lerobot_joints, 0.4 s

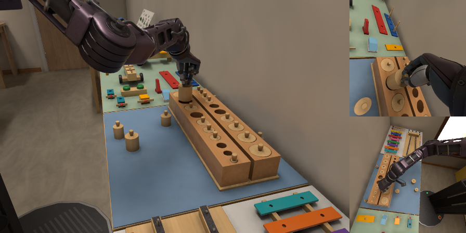R joints 15 48 -25 98 40 -55 16, 497 -279 141, 1 -1 -100, 99 17 1, 4, tips 13 31 105, 20 48 105, 6 47 106, -9 36 47, -18 35 43. Torso joints 759. Base. Camera -116 -827 423, 64 62 -45, 70 -72 -1
{"j1.pos": 15.2, "j2.pos": 48.3, "j3.pos": -24.8, "j4.pos": 98.2, "j5.pos": 39.8, "j6.pos": -55.1, "j7.pos": 15.5, "grip.pos": 5, "thumb_x.pos": 13.3, "thumb_y.pos": 30.6, "thumb_z.pos": 104.9, "index_x.pos": 20.1, "index_y.pos": 47.8, "index_z.pos": 105.4, "middle_x.pos": 5.8, "middle_y.pos": 47.2, "middle_z.pos": 105.9, "ring_x.pos": -8.9, "ring_y.pos": 36.0, "ring_z.pos": 47.1, "little_x.pos": -18.2, "little_y.pos": 34.7, "little_z.pos": 42.9, "t1.pos": 758.7, "forward.pos": 0.0, "left.pos": 0.0, "turn_left.pos": 0.0}

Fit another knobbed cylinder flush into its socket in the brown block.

{"j1.pos": 14.7, "j2.pos": 47.5, "j3.pos": -25.2, "j4.pos": 96.9, "j5.pos": 38.4, "j6.pos": -53.7, "j7.pos": 15.1, "grip.pos": 0, "thumb_x.pos": 13.8, "thumb_y.pos": 43.7, "thumb_z.pos": 99.8, "index_x.pos": 18.6, "index_y.pos": 41.8, "index_z.pos": 103.2, "middle_x.pos": 5.1, "middle_y.pos": 40.5, "middle_z.pos": 102.7, "ring_x.pos": -9.1, "ring_y.pos": 36.2, "ring_z.pos": 46.8, "little_x.pos": -17.8, "little_y.pos": 34.7, "little_z.pos": 43.0, "t1.pos": 758.7, "forward.pos": -0.1, "left.pos": -0.1, "turn_left.pos": 0.0}
